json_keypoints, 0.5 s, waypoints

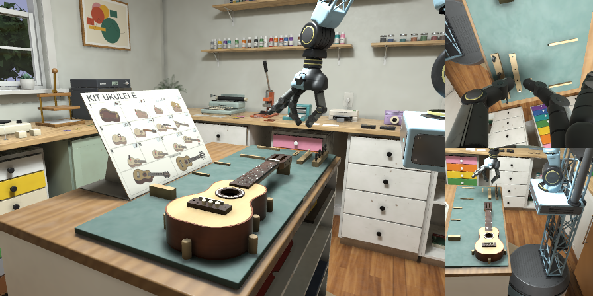R 456 -185 165, 9 -1 -100, 97 -22 9, 15, tips 0 -20 176, 30 123 158, 0 18 178, -30 125 157. Base. Camera 197 908 307, 46 -86 -22, -88 -47 1
{"arm": {"points": [444.9, -183.1, 284.7, 438.9, -180.9, 163.6, 473.2, -188.8, 166.9], "thumb": [0.0, -20.5, 175.8], "index": [30.3, 123.3, 158.3], "middle": [0.0, 18.1, 178.3], "ring": [-30.3, 124.6, 156.9]}, "base": [0.0, 0.0, 0.000]}

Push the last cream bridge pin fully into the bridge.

{"arm": {"points": [443.6, -289.7, 223.8, 433.7, -289.8, 103.0, 469.0, -289.9, 105.2], "thumb": [0.0, -20.1, 175.5], "index": [30.3, 125.0, 157.3], "middle": [0.0, 18.2, 178.2], "ring": [-30.3, 125.5, 156.8]}}
